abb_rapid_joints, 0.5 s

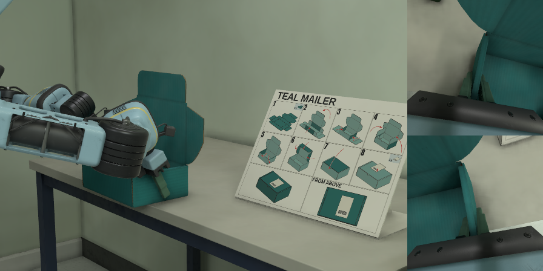R joints 105 24 -83 96 51 -78 62, 602 -67 805, 45 7 -89, 18 -98 1, 9. L joints 100 38 -78 112 46 -90 80, 563 172 815, 48 8 -88, 18 -98 1, 15. Torso joints 343. Base. Camera -49 -1476 1235, 47 86 -18, 88 -48 -1
T_ROB_R: MoveAbsJ [105.3,24.3,-83.4,95.7,51.4,-78.4,62.0], vmax, fine, tool0;
T_ROB_R: g_MoveTo 9.0;
T_ROB_L: MoveAbsJ [100.0,38.5,-77.7,111.8,45.6,-89.6,80.3], vmax, fine, tool0;
T_ROB_L: g_MoveTo 14.8;
Set_torso [343.2];
Set_base [0.0,0.0,0.0];

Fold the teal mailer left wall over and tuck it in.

T_ROB_R: MoveAbsJ [105.2,24.6,-83.8,96.2,50.4,-77.8,61.9], vmax, fine, tool0;
T_ROB_R: g_MoveTo 0.9;
T_ROB_L: MoveAbsJ [99.5,38.3,-77.9,111.1,45.3,-89.5,80.6], vmax, fine, tool0;
T_ROB_L: g_MoveTo 4.5;
